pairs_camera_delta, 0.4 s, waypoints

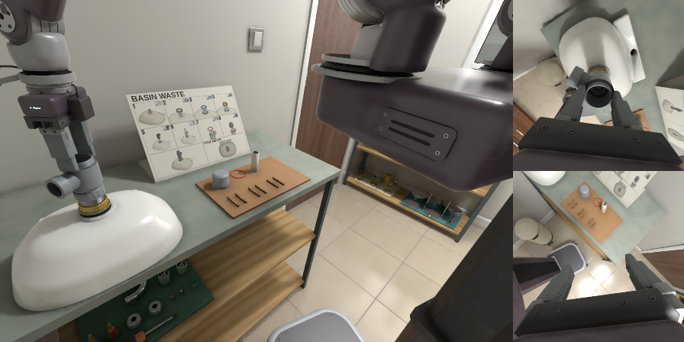R 337 -293 624, -48 70 53, -8 -63 77, 94. L -342 -26 445, -7 86 50, -7 -50 86, 48. Camera 458, 6 -86 -50

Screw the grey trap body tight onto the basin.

R: position x=+0 y=+0 z=+0 | L: position x=+0 y=+0 z=+0 rotation rx=+0.1 ry=-1.9 rz=-1.2 grip=+14
